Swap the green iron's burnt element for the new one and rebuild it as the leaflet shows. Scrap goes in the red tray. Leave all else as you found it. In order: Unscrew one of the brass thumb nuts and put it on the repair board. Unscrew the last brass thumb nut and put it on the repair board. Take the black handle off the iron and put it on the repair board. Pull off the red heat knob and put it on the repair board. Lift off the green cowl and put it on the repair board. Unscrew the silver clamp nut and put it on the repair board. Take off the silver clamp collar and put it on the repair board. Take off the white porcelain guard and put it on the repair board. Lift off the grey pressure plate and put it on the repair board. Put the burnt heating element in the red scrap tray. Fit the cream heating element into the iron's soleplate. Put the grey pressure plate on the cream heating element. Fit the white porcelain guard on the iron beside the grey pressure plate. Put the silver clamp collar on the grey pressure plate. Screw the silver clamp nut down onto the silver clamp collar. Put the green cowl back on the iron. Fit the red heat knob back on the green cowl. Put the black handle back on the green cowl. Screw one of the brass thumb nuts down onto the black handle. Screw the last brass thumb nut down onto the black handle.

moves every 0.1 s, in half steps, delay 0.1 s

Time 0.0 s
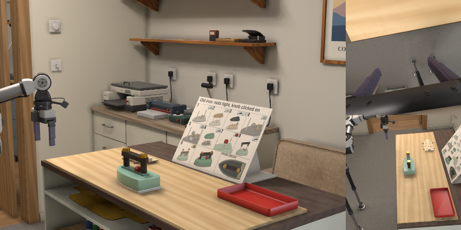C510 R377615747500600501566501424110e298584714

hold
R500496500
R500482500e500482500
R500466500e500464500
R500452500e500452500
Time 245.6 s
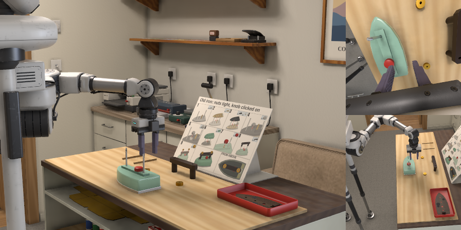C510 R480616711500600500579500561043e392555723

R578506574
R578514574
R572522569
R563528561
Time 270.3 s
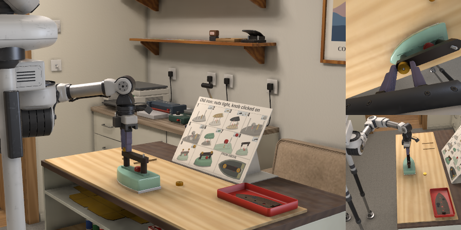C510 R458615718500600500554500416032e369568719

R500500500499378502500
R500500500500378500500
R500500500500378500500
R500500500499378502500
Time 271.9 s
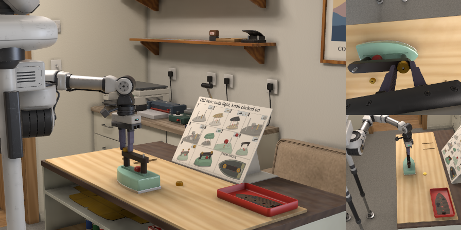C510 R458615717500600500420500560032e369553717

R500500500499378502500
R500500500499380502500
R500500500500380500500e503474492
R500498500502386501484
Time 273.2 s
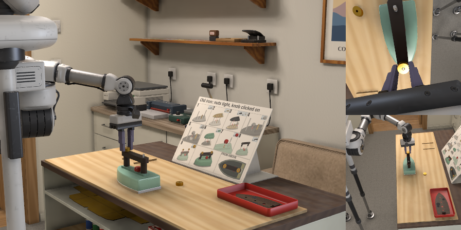C510 R458615717500600500426500432025e370543714

R502500501500620500500
R502500501501622498500
R502500501499622497500
R502500501499622497500
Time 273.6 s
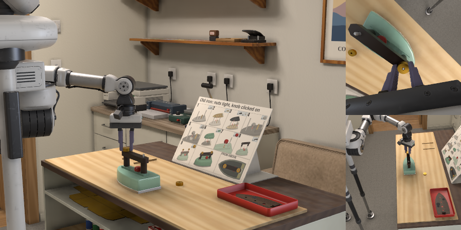C510 R458615717499600500401499510025e369548716

R502500501499624497500
R502500501501624498500
R502500501501622498500e498534506
R500500500499622497500
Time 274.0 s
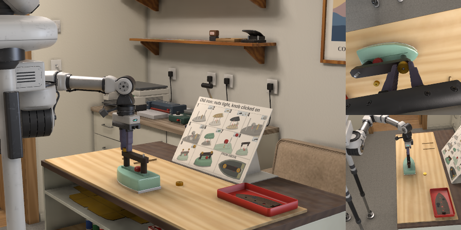C510 R458615717500600500444499583024e369553717

R500500500498622499500
R500500500498622499500
R500500500500620500500
R500500500500620500500
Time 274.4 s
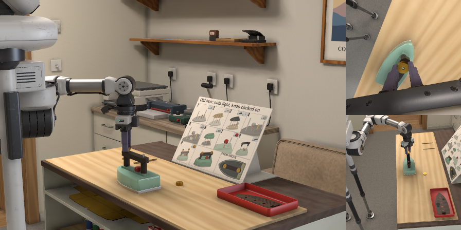C510 R458615717500600500528500596023e369559718

R499500502498622499500
R499500502498622499500
R499500502500622500500
R499500502501622498500
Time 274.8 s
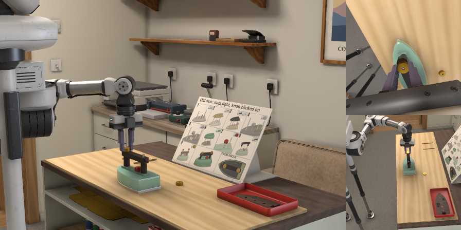C510 R458615717500600500591500541023e369563719

R501500503501622498500
R501500503501622498500
R501500503501620498500
R501500503501620498500
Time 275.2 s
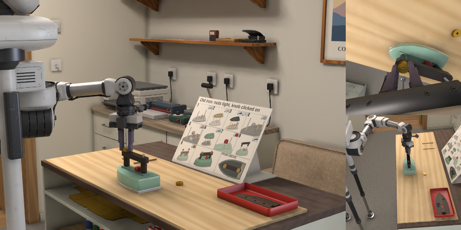C510 R458615717500600500590500456023e369567719

R502500501499622497500
R502500501499614497500
R502500501499574497500
hold
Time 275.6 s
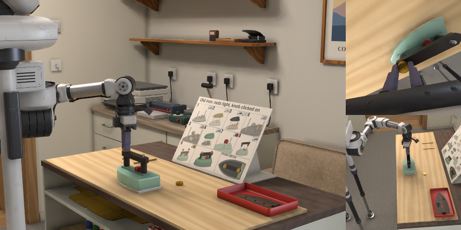C510 R458615717500600500529500404023e370569719

hold
hold
R502500501500500500510
R502500501500500500509
hold
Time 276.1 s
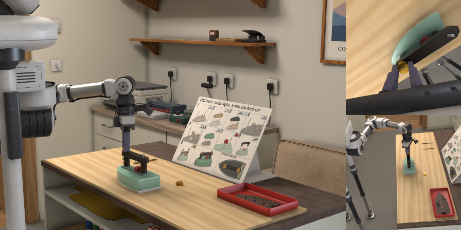C510 R458615717499600500524500403023e370569719

hold
hold
hold
R500500500500474500500
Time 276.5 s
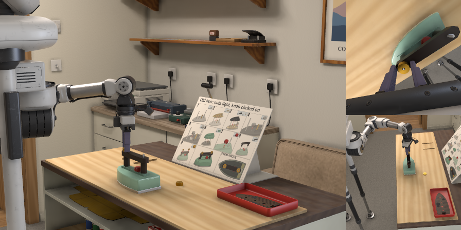C510 R458615718500600500524500403032e370569719

R500500500500428500500
R500500500500394500500e498492499
R500500500500382500500
R500500500500382500500
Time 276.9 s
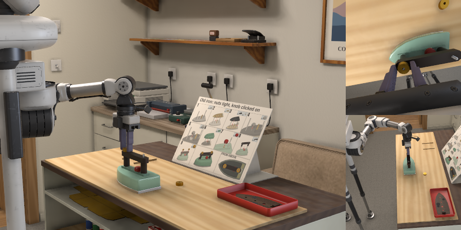C510 R458615718500600500570500429032e369568719

R500500500500382500500
R501500498499380502500
R498500499499380502500e498490499
R500500500500380500500
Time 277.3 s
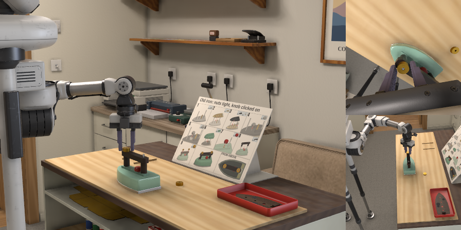C510 R458615717500600500600500507032e369565719

R500500500500382500500
R500500500500382500500
R500500500500380500500
R500500500500380500500
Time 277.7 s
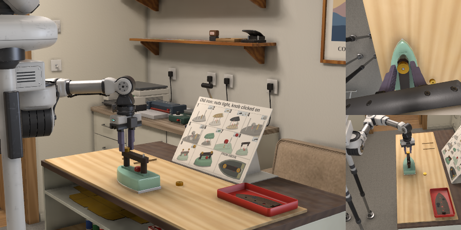C510 R458615717500600500560500580032e369562718

R500500500499382502500
R500500500499382502500e501486498
R500500500500380500500
R500500500500380500500
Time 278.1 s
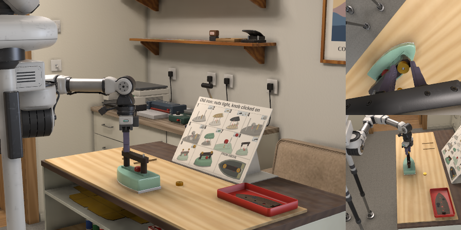C510 R458615717500600500479500598032e369558718

R500500500500380500500
R500500500499380502500
R500500500499382502500
R500500500502382501500e503476495
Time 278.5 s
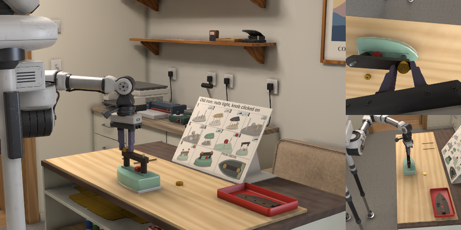C510 R458615717500600500412500548032e369553717

R500500500502380501500
R500498500500406500484
R500498500500452500500
R500500500
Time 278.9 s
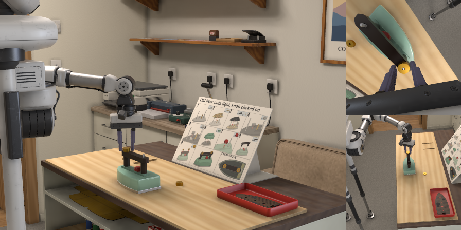C510 R458615717500600500403500478032e369548716

hold
hold
hold
R500500500500526500500
